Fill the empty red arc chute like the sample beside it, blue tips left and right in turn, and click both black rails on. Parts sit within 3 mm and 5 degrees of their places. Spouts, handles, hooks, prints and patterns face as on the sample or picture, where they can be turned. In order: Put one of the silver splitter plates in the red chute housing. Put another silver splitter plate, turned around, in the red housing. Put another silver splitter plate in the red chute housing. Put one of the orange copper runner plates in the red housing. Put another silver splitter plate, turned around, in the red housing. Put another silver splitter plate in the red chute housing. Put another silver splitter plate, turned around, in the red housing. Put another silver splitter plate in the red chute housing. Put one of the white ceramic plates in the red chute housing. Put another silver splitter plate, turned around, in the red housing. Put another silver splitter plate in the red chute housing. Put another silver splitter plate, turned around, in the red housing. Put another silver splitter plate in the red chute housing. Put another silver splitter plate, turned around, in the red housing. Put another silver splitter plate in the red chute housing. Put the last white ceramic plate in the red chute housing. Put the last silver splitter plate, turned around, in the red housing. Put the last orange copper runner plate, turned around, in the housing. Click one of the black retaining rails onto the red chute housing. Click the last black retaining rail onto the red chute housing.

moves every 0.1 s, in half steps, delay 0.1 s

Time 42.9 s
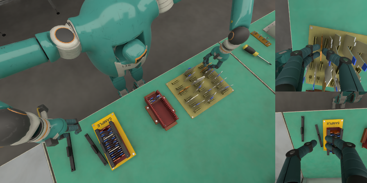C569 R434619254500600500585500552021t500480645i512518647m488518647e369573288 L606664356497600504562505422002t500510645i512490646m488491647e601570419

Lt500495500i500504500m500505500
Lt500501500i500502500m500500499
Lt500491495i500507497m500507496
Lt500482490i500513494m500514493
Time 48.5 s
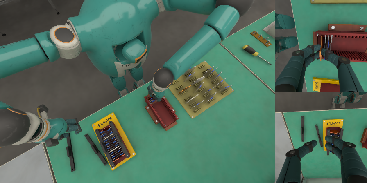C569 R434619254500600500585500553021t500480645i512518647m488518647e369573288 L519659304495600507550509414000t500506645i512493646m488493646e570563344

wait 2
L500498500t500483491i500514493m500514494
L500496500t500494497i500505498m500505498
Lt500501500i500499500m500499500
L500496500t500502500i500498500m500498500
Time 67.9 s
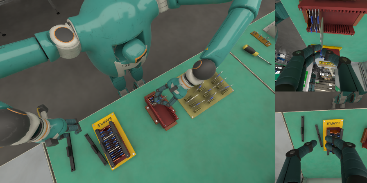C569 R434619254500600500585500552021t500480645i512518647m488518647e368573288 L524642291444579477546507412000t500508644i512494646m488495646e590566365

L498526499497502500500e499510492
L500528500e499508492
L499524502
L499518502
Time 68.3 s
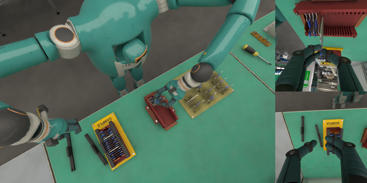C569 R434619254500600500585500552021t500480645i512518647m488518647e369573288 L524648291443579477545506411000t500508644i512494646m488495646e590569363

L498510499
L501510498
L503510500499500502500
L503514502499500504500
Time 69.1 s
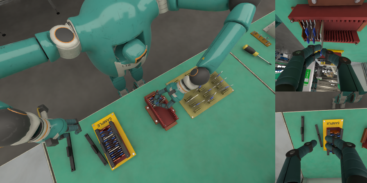C569 R434619254500600500585500553021t500480645i512518647m488518647e369573288 L524654292441577476544506411000t500508644i512494646m488494646e592575363

L500520500
L500514500
L500508500
hold
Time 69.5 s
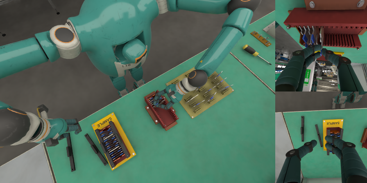C569 R434619254500600500585500553021t500480645i512518647m488518647e369573288 L524658292441577476544506411000t500508644i512494646m488494646e592577362

hold
hold
Lt500489495i500509496m500510495
L500498500t500499500i500501500m500501500
L500496500t500502500i500499500m500499500
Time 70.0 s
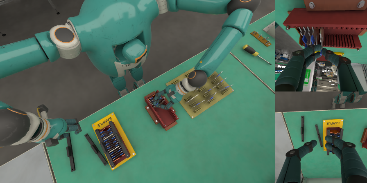C569 R434619254500600500585500553021t500480645i512518647m488518647e369573288 L524658292441577476544506411000t500508645i512493646m488494647e592577362

L500494500t500502500i500497500m500497500
L500494500t500503499i500496499m500496499
L500492500t500503500i500496500
L500484500m500494500
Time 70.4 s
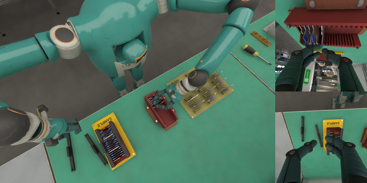C569 R434619254500600500585500552021t500480645i512518647m488518647e369573288 L524657292441577476544506411004t500512645i512490646m488491646e592576362

L503472502i500497501
L519464508t500502500
L541462512500498500500
L577476522500496500500t500502500i500499500
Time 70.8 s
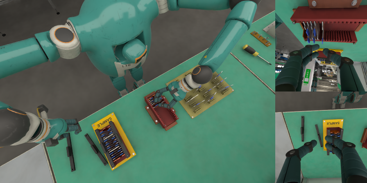C569 R434619254500600500585500553021t500480645i512518647m488518647e369573288 L529650293441577475545506411010t500514645i512487646m488486647e594573368

L606490530i500499500
L625500535500496500500
L630500536498496499500
L630500536498496499500e521512570
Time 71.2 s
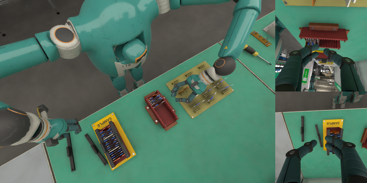C569 R434619254500600500585500553021t500480645i512518647m488518647e368573288 L554648301442577473548505412012t500515645i512486646m488486647e602576385

L628500537500496500500e514510560
L631500537500496500500e510512549
L630502536500496500500e507512536
L621512534500494500500
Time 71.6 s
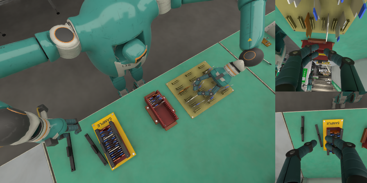C569 R434619255500600500585500553021t500480645i512518647m488518647e368573289 L583648310442576471551505414012t500515645i512486646m488486647e604578396

L602520529
L569522519
L534524509
L513516503
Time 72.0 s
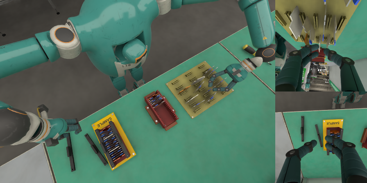C569 R434619255500600500585500552021t500480645i512518647m488518647e368573288 L599653315443576470552505415012t500515645i512486646m488486647e605583397

hold
L500500500500498500500
hold
hold
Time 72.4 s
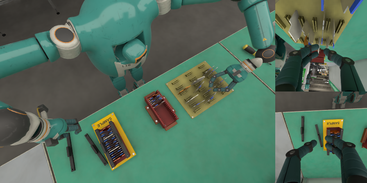C569 R434619254500600500585500553021t500480645i512518647m488518647e369573288 L599654315443576469553505415012t500515645i512486646m488486647e605583397

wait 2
L500510500
L500522500
L500534500
L500538500501500498500
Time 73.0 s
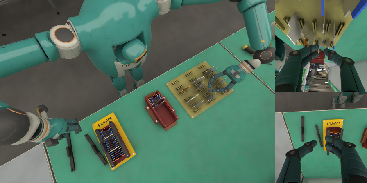C569 R434619254500600500585500553021t500480645i512518647m488518647e369573288 L599658315443576469553505415012t500515645i512486646m488486647e606585396

L500530500
L500518500500500500500
L500508500
hold
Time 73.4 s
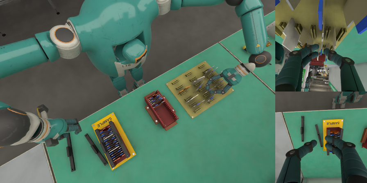C569 R434619254500600500585500553021t500480645i512518647m488518647e369573288 L599663315443577470553505415012t500515645i512486646m488486647e606587395

hold
Lt500497500i500504500m500504500
Lt500496500i500505500m500505500
L500500500
Lt500496501i500505500m500505500
Lt500496501i500505500m500505500
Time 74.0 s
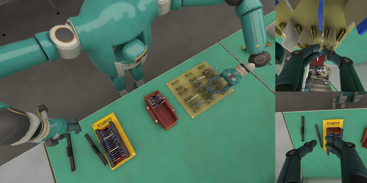C569 R434619254500600500585500552021t500480645i512518647m488518647e369573288 L599663315443577470553505415004t500512645i512491647m488490647e606587395

Lt500496500i500505500m500505500
Lt500499500i500501500m500501500
Lt500490495i500507496m500507496
L500500500t500481490i500514493m500514493
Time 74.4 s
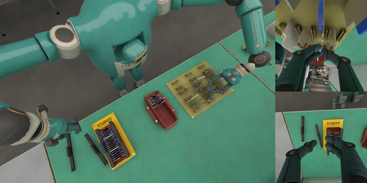C569 R434619254500600500585500552021t500480645i512518647m488518647e369573288 L599663315443577470553505415000t500510646i512493647m488493647e606587395

L500490500t500475485i500518490m500519490
L500472500m500518491
L498440499500502497500i500519490
L491414498496508492500
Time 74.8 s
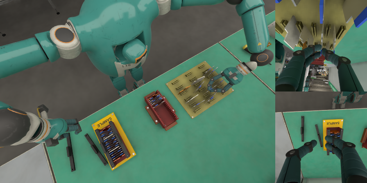C569 R434619254500600500585500553021t500480645i512518647m488518647e369573288 L599656315444577470552505415000t500507645i512494646m488494646e606584397

L472410493487528477500e490446513
L453426489481550462500e488446503
L434456481477570449500e488456486
L423484478476584440500e488466470
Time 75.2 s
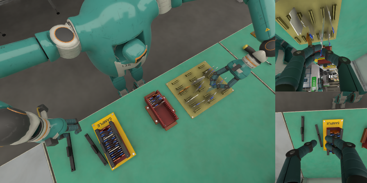C569 R434619255500600500585500552021t500480645i512518647m488518647e369573288 L590641312456587477519484403000t500507645i512494646m488494646e603574397

L419494474480596441500e484468449
L419496474488598445500e478468431
L417502476496600446500e470470415
L419498477501602450500e460470408
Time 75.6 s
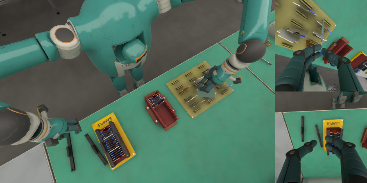C569 R434619255500600500585500553021t500480645i512518647m488518647e369573288 L573640306485598490441483421000t500507645i512494646m488494646e598567383

L419502477510604455500e449476396
L420502475519604459500e437480389
L419500474527602463500e421484387
L419502477536602464500e408492387
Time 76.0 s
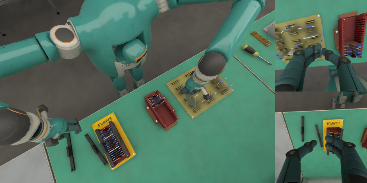C569 R434619254500600500585500553021t500480645i512518647m488518647e369573288 L556641301515599505402515488000t500507645i512494646m488494646e585562359

L420500475542600469500e398500394
L420504475549598473500e388512399
L420502475554592476500e382520410
L428502479556582480500e386528428
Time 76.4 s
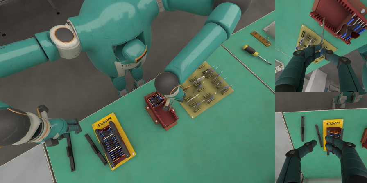C569 R434619254500600500585500552021t500480645i512518647m488518647e369573288 L539640296544588518426524563000t500507645i512494646m488494646e561564338

L446502485545560487500e410524452
L466502491529536492500e436506475
L487504497515516497500e463496489
L497500498e486490499
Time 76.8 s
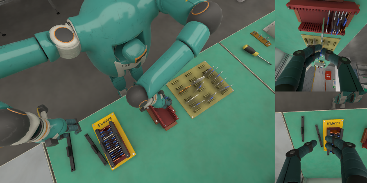C569 R434619254500600500585500553021t500480645i512518647m488518647e369574288 L531641294556580524451508587000t500507645i512494646m488494646e546567330

Le496492502
hold
hold
hold
hold
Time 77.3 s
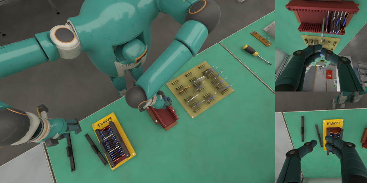C569 R434619254500600500585500552021t500480645i512518647m488518647e369573288 L531641294556580524451509587000t500507645i512494646m488494646e545566331

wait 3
Lt500478487m500519490
hold
L500500500500502500500
hold
L500500500
L502504501503498500500
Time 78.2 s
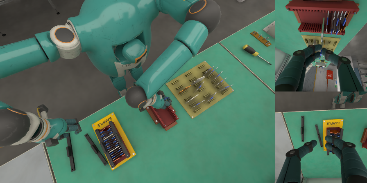C569 R434619254500600500585500553021t500480645i512518647m488518647e369573288 L531641294556580523452509587000t500508645i512494646m488494646e545566331

L502512501
L503522500503498500500
L501528498
L500528500
